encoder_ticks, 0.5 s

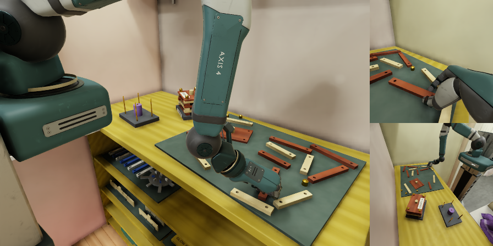R joints 54 61 126 -55 46, 367 -359 26, 53 0 -84, 2 -100 1, 6, tips 15 32 125, 15 63 126, 7 43 74. Torso joints 756. Base. Camera -106 -461 424, 72 55 -42, 60 -80 -1
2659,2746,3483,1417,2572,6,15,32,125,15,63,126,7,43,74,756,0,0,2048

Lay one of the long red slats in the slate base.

2659,2723,3498,1426,2572,0,16,40,122,16,56,123,7,43,69,756,0,0,2048
